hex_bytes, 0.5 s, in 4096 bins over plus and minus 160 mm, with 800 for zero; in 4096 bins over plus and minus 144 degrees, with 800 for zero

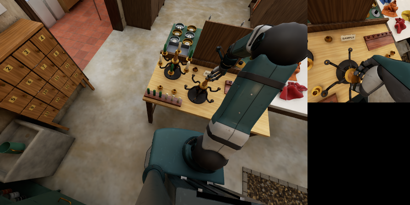R 371 653 495, -59 80 -10, 79 60 15, 22, tips 12 27 124, 25 61 124, 6 65 123. Base. Camera 886, 0 90 43, 100 0 0

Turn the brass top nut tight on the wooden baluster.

8087FE7FF806852869EEA81180380180080080080980480F800800800
